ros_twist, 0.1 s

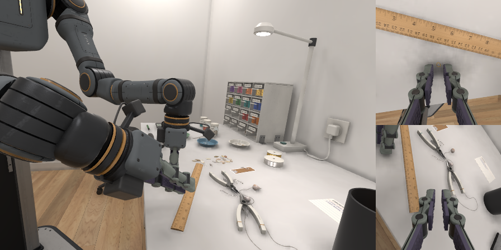R 670 66 96, 26 78 -57, 87 8 49, 10. L 562 198 19, -1 0 -100, 56 -83 0, 16. Camera 822 -195 272, -48 85 -22, 86 51 7

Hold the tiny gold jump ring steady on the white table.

right_twist: {linear: {x: 0.000, y: 0.000, z: 0.000}, angular: {x: 0.00, y: 0.00, z: 0.00}}
right_gripper: {position: 0.010}
left_twist: {linear: {x: 0.000, y: 0.000, z: 0.000}, angular: {x: 0.00, y: 0.00, z: 0.00}}
left_gripper: {position: 0.008}
